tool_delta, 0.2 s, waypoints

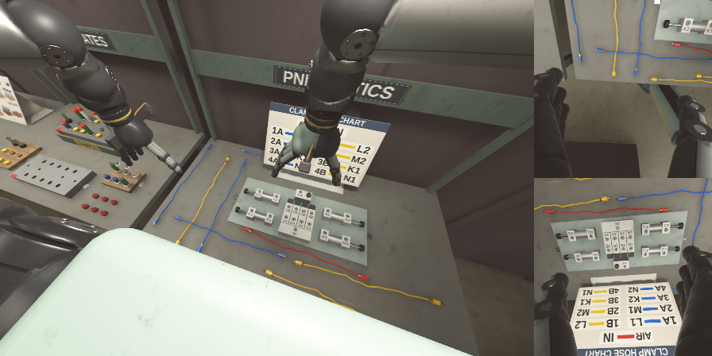R 98 352 265, 0 100 -1, -95 1 31, 126, tips 0 -75 145, 23 74 147, 0 74 147, -23 74 147. L -324 394 335, 0 100 -1, 95 -1 -31, 126, tips 0 76 145, 23 -74 147, 0 -74 147, -23 -74 147. Base. Head 18 54. Camera 822, 0 82 58, 100 0 0

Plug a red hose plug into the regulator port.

R504496498500500500500 L496504497500500500500 B499499499
